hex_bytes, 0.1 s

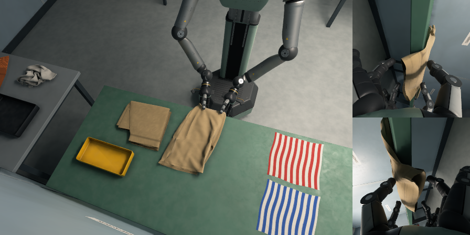R 51 1299 746, -13 26 -96, 3 97 26, 69, tips 0 -44 145, 23 101 131, 0 42 146, -23 103 129. L 162 1298 707, -52 26 -82, -14 -97 -22, 69, tips 0 44 145, 23 -102 129, 0 -43 147, -23 -102 129. Base. Camera 1280, -9 88 47, 100 10 0

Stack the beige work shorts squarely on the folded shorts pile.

7F87BD7F580080080072C8008008008008008008008008008008008007FD83E7FC80080080071A800800800800800800800800800800800800800800800
